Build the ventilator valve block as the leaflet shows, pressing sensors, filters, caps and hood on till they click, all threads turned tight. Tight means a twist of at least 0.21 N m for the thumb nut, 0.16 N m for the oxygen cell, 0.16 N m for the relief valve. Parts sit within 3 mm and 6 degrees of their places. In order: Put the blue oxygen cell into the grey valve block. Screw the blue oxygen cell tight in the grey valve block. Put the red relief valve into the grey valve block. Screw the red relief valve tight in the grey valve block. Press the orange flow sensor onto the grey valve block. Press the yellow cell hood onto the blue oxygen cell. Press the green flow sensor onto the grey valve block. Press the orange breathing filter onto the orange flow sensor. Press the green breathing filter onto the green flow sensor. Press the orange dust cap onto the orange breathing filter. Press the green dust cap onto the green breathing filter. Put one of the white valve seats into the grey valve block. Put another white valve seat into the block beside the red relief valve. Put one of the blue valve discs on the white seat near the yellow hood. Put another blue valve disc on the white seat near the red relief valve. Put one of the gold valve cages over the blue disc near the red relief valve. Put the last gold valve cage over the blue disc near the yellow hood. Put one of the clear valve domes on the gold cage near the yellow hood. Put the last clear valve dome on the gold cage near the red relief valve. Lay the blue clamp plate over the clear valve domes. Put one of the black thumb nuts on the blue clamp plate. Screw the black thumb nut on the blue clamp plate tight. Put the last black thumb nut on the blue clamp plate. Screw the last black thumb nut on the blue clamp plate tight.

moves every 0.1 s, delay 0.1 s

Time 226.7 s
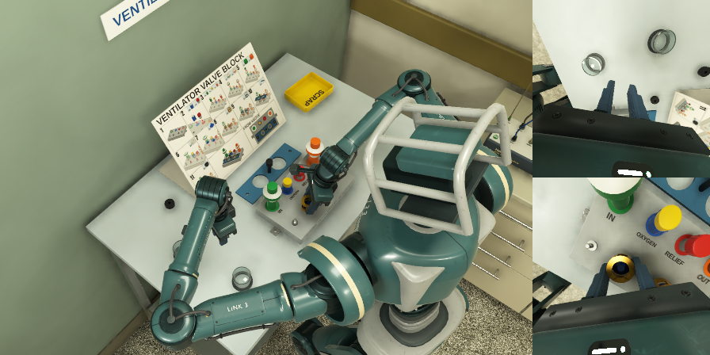C555 R531814444475597497490501599041e600744494 L470789406501600500445501584024e456744334

R500505500
R500505500
R500504500
hold
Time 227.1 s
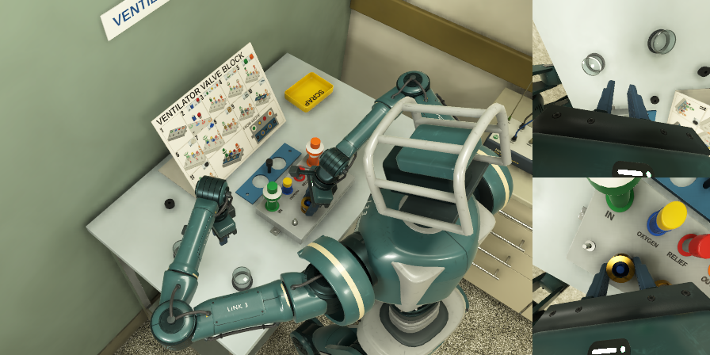C555 R531816444475597497490501599041e600745494 L470789406501600500445501584024e456744334

hold
R500500500
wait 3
R500500500500500500512
hold
hold
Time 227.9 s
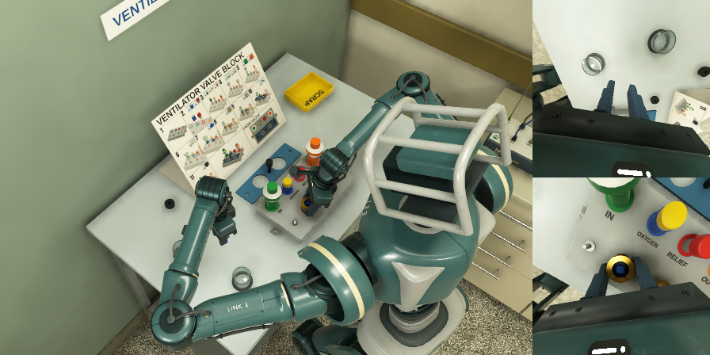C555 R531816444475597497490501599053e600745494 L470789406501600500445501584024e456744334

hold
R500497500 L501500500500501500540
R500488500 L505501499501503499540
R503479502500500499500 L508504496502507497540
